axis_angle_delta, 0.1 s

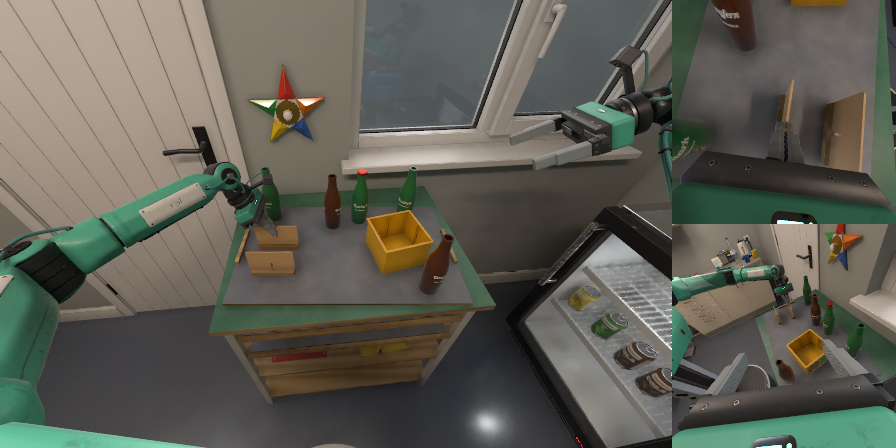R 626 -303 398, 3 87 -49, 99 -9 -11, 110. L 680 252 84, 4 -47 -88, -100 -10 1, 2. Camera 139 8 629, 73 7 -68, 10 -100 0

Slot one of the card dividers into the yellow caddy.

right position: 0.0 0.0 0.0
left position: 0.0 -0.2 2.7; rotation: 0.01 0.07 1.00 1.0; gripper: 0.0
